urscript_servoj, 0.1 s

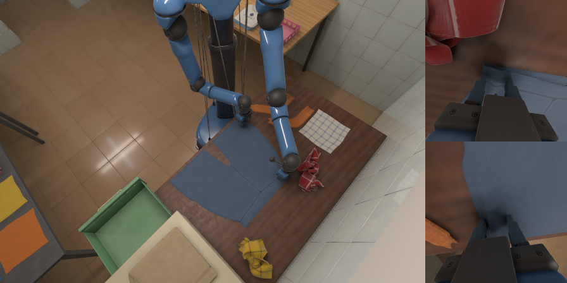R joints -55 4 98 0 -102 13, 297 96 15, 0 0 -100, 67 -74 0, 46. L joints 6 41 41 0 -82 36, 654 278 15, 1 1 -100, 67 -75 0, 42. Torso joints 682. Base. Camera 986 -28 1232, -43 -6 -90, 4 100 -8
servoj([-0.9610, 0.0669, 1.7170, 0.0006, -1.7797, 0.2284]) # right
rq_move(130) # right
servoj([0.1070, 0.7227, 0.7093, -0.0047, -1.4251, 0.6224]) # left
rq_move(140) # left
set_torso([0.682])
set_base([0.000, 0.000, 0.0000])

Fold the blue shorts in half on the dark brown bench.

servoj([-0.9531, 0.0688, 1.7059, -0.0038, -1.7786, 0.2196]) # right
rq_move(157) # right
servoj([0.1069, 0.7397, 0.6679, 0.0043, -1.4028, 0.6212]) # left
rq_move(167) # left
set_base([0.000, 0.000, 0.0001])
